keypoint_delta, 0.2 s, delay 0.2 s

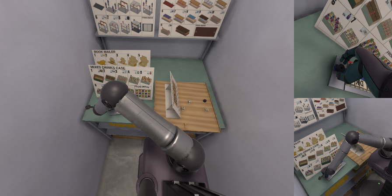R -302 796 417, 0 100 4, 5 -4 100, 33, tips 15 23 124, 23 71 125, 7 70 125, -10 40 66, -21 39 60. Base. Head 3 57. Camera 841, 0 84 54, 100 0 0

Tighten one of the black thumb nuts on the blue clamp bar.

R505501497527500502465500496t500500500i500500500m500500500r500500500l500500500 B500500500
